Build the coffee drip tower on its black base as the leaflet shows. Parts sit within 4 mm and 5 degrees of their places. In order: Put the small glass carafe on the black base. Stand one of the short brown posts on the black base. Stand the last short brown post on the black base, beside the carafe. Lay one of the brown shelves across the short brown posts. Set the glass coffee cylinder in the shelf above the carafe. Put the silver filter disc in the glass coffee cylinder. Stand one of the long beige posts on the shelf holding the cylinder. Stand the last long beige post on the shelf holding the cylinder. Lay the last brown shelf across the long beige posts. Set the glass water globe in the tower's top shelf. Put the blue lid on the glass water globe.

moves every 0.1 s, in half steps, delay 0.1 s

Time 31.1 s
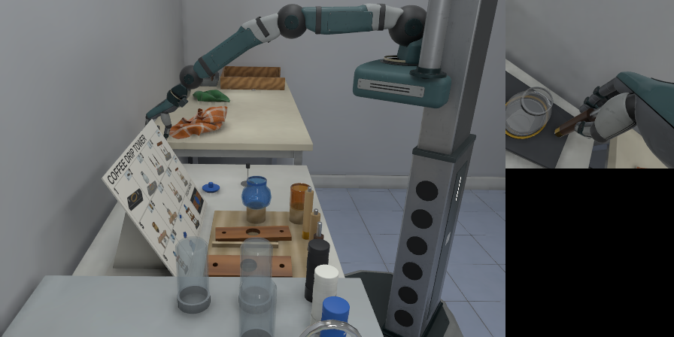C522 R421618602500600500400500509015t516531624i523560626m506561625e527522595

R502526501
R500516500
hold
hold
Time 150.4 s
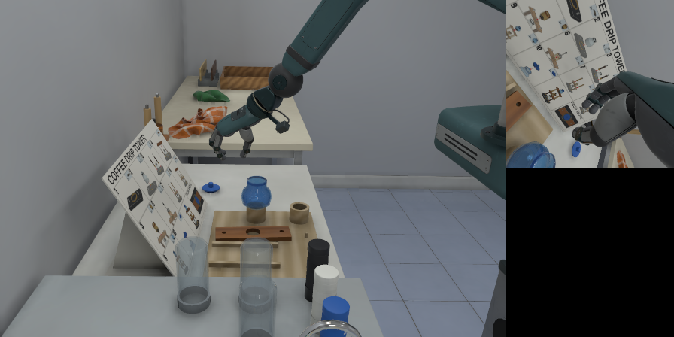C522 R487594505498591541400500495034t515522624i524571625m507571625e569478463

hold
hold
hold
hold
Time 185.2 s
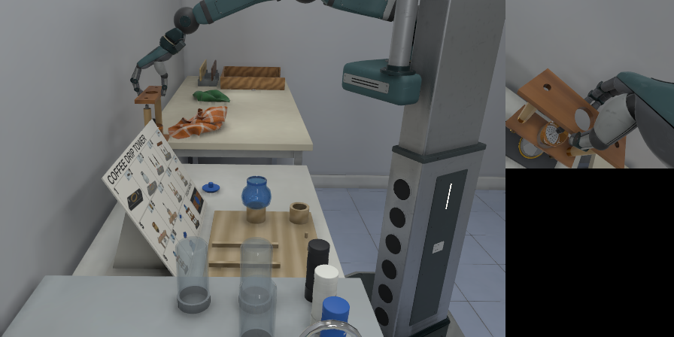C522 R422573584500600499400500500053t515513625i524580626m506580625e536496588

R500512500
R500514500
R500512500
R502506500
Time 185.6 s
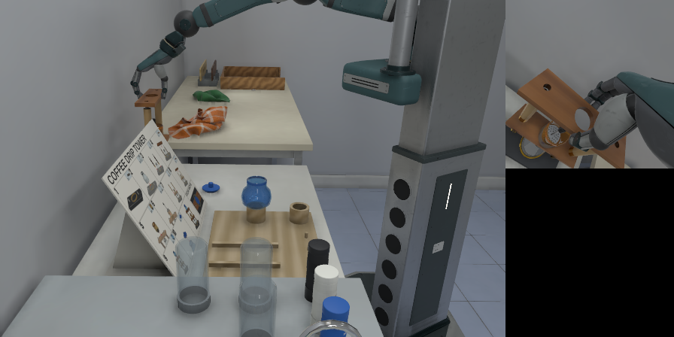C522 R422576584500600499400500500053t515513625i524580626m506580625e535498588

hold
hold
R500506500
R500514500
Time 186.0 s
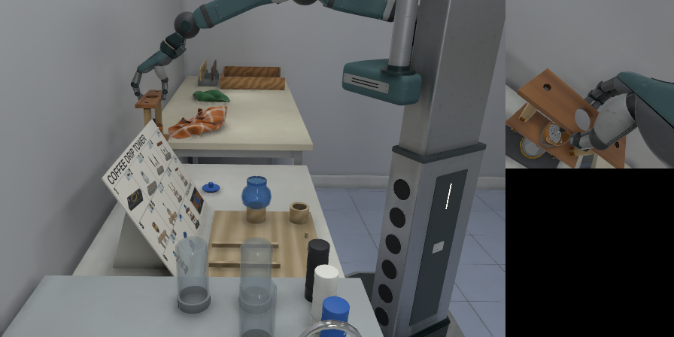C522 R422577583500600499400500500053t515513625i524580626m506580625e535498588

Rt500521496i500489498m500490498
hold
hold
hold
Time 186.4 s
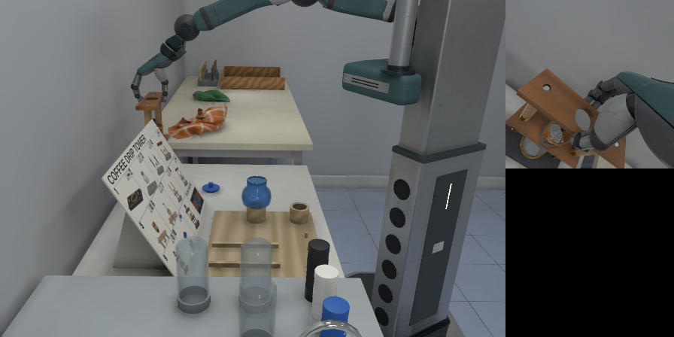C522 R422578583500600499400500500052t514512624i524580625m506580625e535499588

hold
R500502500t501516498i499492499m500493499
Rt500505500i500497500m500497500
Rt500499500i500501500m500501500
Rt500497500i500503500m500503500
Rt500496500i500505500m500505500
Rt500491500i500510500m500510500
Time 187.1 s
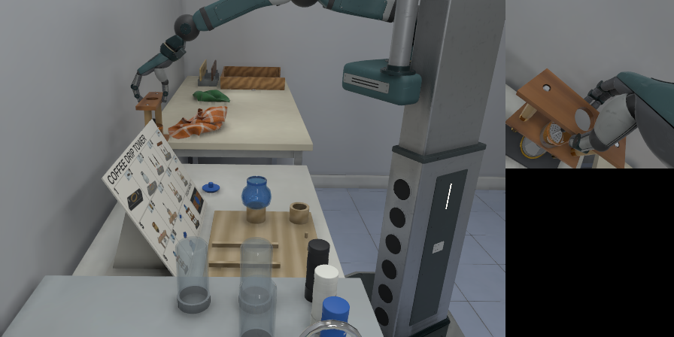C522 R422578584500600499400500500055t514510624i524581625m506581625e535499588

R500498500t501493500i500508500m500507500
Rt501496500i500505500
Rt501500500
Ri499500500
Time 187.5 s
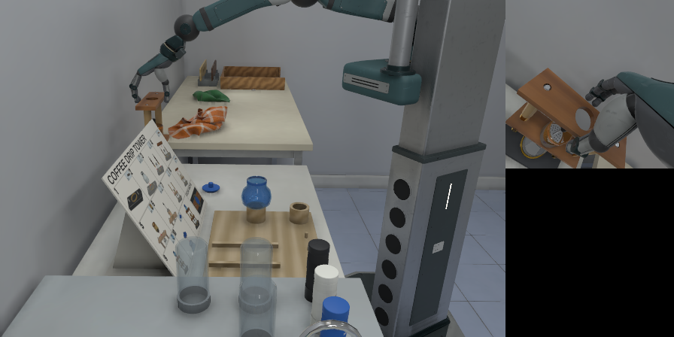C522 R422579584500600499400500500072t515503624i524590625m506590625e535499588

R502496500
R502480500
R508462497
R530458486500498500500
R559464474500494500500
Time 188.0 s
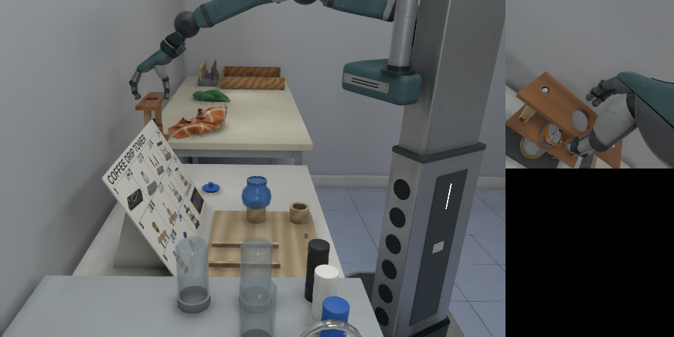C522 R422575583500600499400500500072t515504624i523590625m506590625e536496588

R584480461500492500500
R596496449500492500500
R601512442500490498500
R599520441500488498500
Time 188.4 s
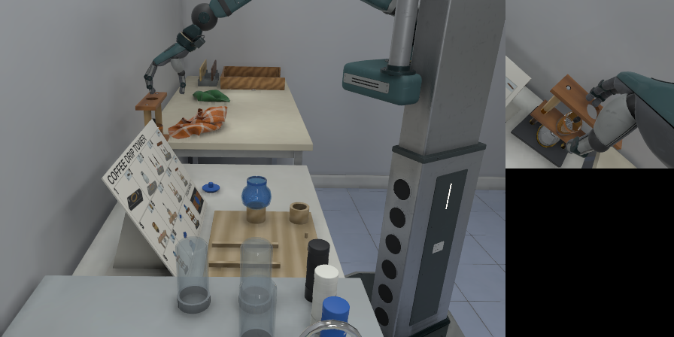C522 R435570577499600500400499496072t515504624i523590625m506590625e545477585

R597528437500488498500
R594534435500486498500
R590540434502486498500
R586544432500484498500
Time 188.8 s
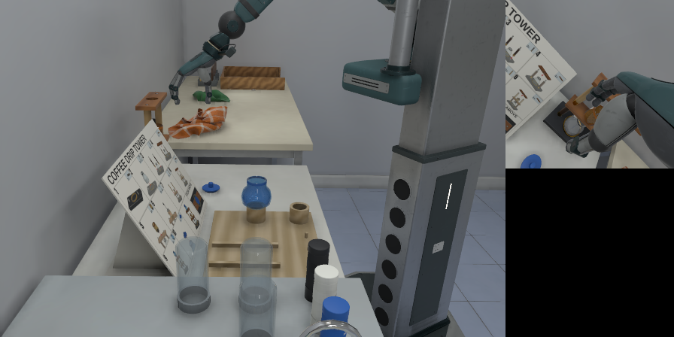C522 R455575565499600499401499488072t515504624i523590625m506590625e553467580

R584548430500484498500
R581552429500484498500
R577554427500484500500
R575558428500482500500
